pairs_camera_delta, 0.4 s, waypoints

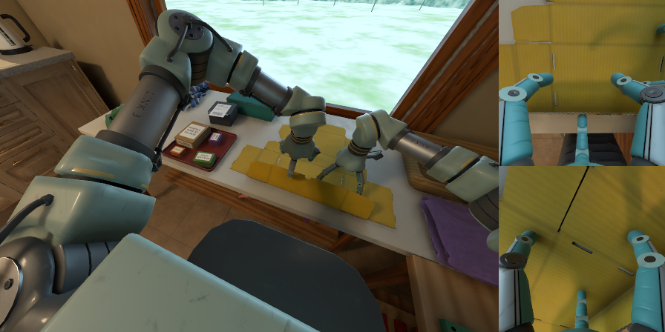R 335 49 629, 0 65 76, -41 69 -60, 142, tips 0 -80 147, 71 41 147, -70 40 147. L 162 -17 597, 12 44 89, 99 -16 -5, 94, tips 0 57 146, 49 -28 147, -45 -25 147. Base. Head 23 49. Camera 520, 0 -66 -75

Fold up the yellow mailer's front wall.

R: position x=+1 y=+9 z=+6 rotation rx=-0.4 ry=-0.1 rz=-0.3 grip=-11 thumb thumb_x=+0 thumb_y=+0 thumb_z=+1 index index_x=-6 index_y=-2 index_z=+2 middle middle_x=+10 middle_y=-1 middle_z=+2 | L: position x=-27 y=+45 z=-42 rotation rx=+0.5 ry=+0.1 rz=-0.2 grip=-2 thumb thumb_x=+0 thumb_y=+0 thumb_z=+0 index index_x=+0 index_y=+0 index_z=+0 middle middle_x=+1 middle_y=+1 middle_z=+0 | base forward=+0 left=+0 turn_left=+0.0 | head pan=-0.1 tilt=+0.0
